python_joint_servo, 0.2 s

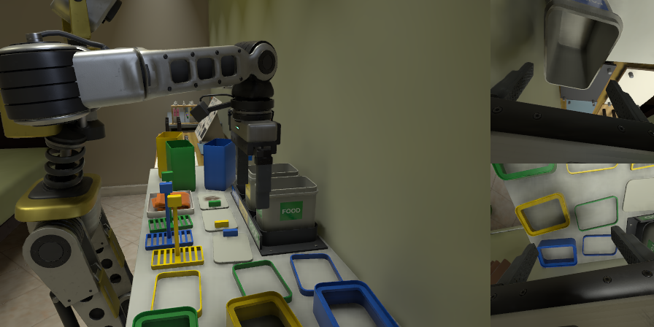R joints 102 87 -97 112 -87 95 -155, 355 -415 251, 0 0 -100, 0 100 0, 110. L joints 86 42 -91 45 71 -82 81, 586 483 194, 8 33 -94, -97 23 0, 110. Torso joints 457. Base. Camera 194 -959 457, 25 93 -27, 96 -26 0
right.servo_j([1.781, 1.514, -1.688, 1.949, -1.525, 1.653, -2.705])
right.gripper.move(0.110)
left.servo_j([1.501, 0.739, -1.591, 0.787, 1.237, -1.433, 1.421])
left.gripper.move(0.110)
torso.move(0.457)
base.move(0.000, 0.000, 0.000)

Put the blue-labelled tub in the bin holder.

left.servo_j([1.501, 0.741, -1.590, 0.791, 1.235, -1.432, 1.422])
